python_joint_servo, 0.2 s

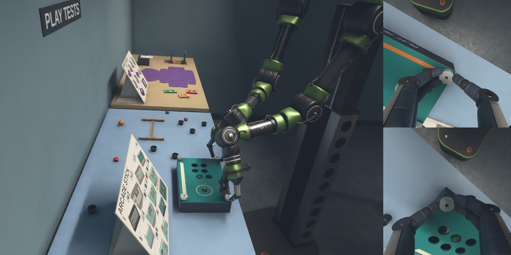R joints -39 21 60 -39 -88 -78, 506 35 79, -2 1 -100, -51 86 2, 29, tips 0 -24 145, 12 22 146, -12 22 146. L joints 1 20 60 -39 -88 -78, 569 300 79, -1 -2 -100, -16 99 -2, 18, tips 0 18 145, 12 -17 146, -12 -16 146. Torso joints 844. Base. Camera 1041 1074 820, -31 -83 -46, -95 31 8
right.servo_j([-0.676, 0.365, 1.039, -0.674, -1.533, -1.367])
right.gripper.move(0.029)
right.move_thumb(0.000, -0.024, 0.145)
right.move_index(0.012, 0.022, 0.146)
right.move_middle(-0.012, 0.022, 0.146)
left.servo_j([0.024, 0.357, 1.054, -0.675, -1.539, -1.368])
left.gripper.move(0.018)
left.move_thumb(0.000, 0.018, 0.145)
left.move_index(0.012, -0.017, 0.146)
left.move_middle(-0.012, -0.016, 0.146)
torso.move(0.844)
base.move(0.000, 0.000, 0.000)

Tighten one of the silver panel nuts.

right.servo_j([-0.662, 0.219, 1.248, -0.648, -1.155, -1.929])
right.gripper.move(0.030)
left.servo_j([0.035, 0.208, 1.264, -0.650, -1.159, -1.930])
left.gripper.move(0.003)
left.move_thumb(0.000, 0.008, 0.141)
left.move_index(0.012, -0.009, 0.143)
left.move_middle(-0.012, -0.011, 0.144)
